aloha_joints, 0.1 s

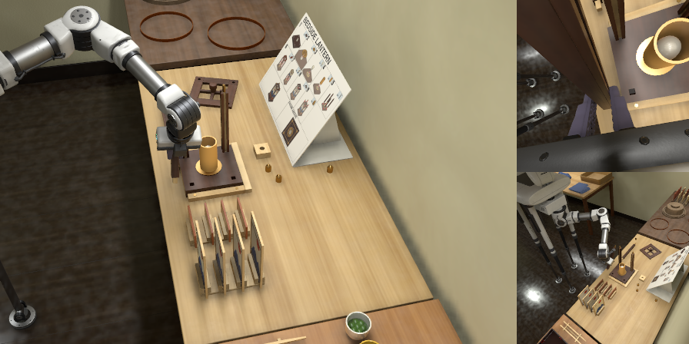R joints -37 97 104 98 91 98 32, 733 -11 140, -10 38 -92, 99 -1 -12, 19. Torso joints 656. Base. Camera 638 -1245 1275, 18 69 -70, 97 -24 2
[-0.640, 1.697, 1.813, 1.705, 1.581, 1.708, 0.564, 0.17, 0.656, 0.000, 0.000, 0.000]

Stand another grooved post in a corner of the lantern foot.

[-0.421, 1.744, 1.964, 1.471, 1.580, 1.764, 0.631, 0.10, 0.658, 0.000, 0.000, 0.000]
